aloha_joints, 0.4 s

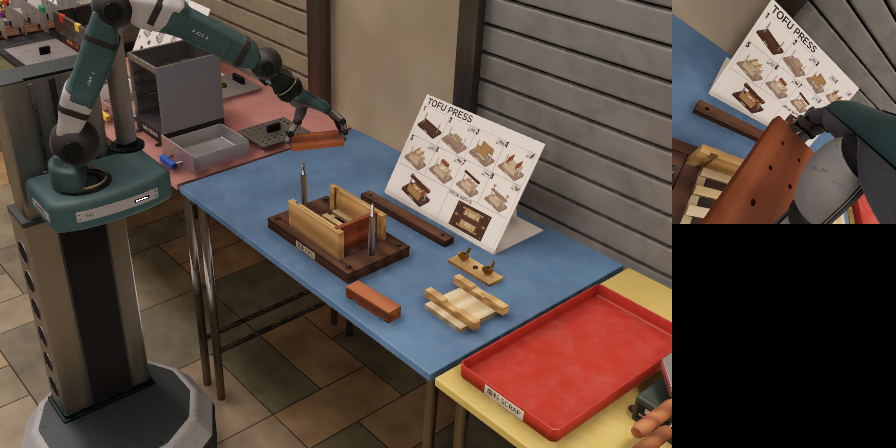R joints -63 17 105 21 -8, 311 514 1092, 9 -2 -100, 35 94 1, 96, tips 16 -26 116, 21 115 118, 4 114 123. Torso joints 653. Base. Camera 1861 -585 1965, -69 52 -51, 60 80 -1
[-1.098, 0.292, 1.824, 0.361, -0.140, 1.00, 0.016, -0.026, 0.116, 0.021, 0.115, 0.118, 0.004, 0.114, 0.123, 0.653, 0.000, 0.000, 0.000]

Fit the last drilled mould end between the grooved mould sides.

[-1.097, 0.292, 1.823, 0.362, -0.140, 1.00, 0.013, -0.023, 0.116, 0.021, 0.108, 0.121, 0.004, 0.100, 0.126, 0.653, -0.122, 0.001, -0.007]
